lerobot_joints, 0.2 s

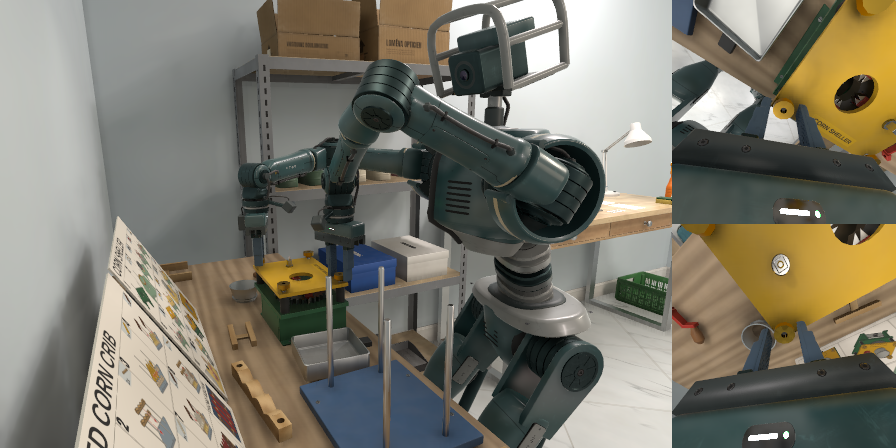R joints 97 39 -101 85 -84 84 -130, 527 -208 136, 0 1 -100, 8 100 1, 36. L joints 121 -1 -120 103 -62 57 124, 349 -53 136, 0 0 -100, 60 -80 0, 36. Torso joints 373. Base. Camera 508 849 455, -16 -96 -22, -99 17 -2
{"right_j1.pos": 96.8, "right_j2.pos": 38.6, "right_j3.pos": -101.1, "right_j4.pos": 84.6, "right_j5.pos": -83.7, "right_j6.pos": 83.6, "right_j7.pos": -130.2, "right_grip.pos": 33, "left_j1.pos": 120.6, "left_j2.pos": -1.2, "left_j3.pos": -119.5, "left_j4.pos": 103.1, "left_j5.pos": -61.8, "left_j6.pos": 57.2, "left_j7.pos": 124.5, "left_grip.pos": 33, "t1.pos": 373.0, "forward.pos": 0.0, "left.pos": 0.0, "turn_left.pos": 0.0}

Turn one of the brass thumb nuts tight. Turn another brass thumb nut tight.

{"right_j1.pos": 96.7, "right_j2.pos": 38.6, "right_j3.pos": -101.0, "right_j4.pos": 84.5, "right_j5.pos": -83.7, "right_j6.pos": 83.7, "right_j7.pos": -156.6, "right_grip.pos": 33, "left_j1.pos": 124.6, "left_j2.pos": -3.7, "left_j3.pos": -123.2, "left_j4.pos": 103.2, "left_j5.pos": -56.8, "left_j6.pos": 53.1, "left_j7.pos": 147.7, "left_grip.pos": 33, "t1.pos": 373.8, "forward.pos": 0.1, "left.pos": 0.2, "turn_left.pos": 0.0}
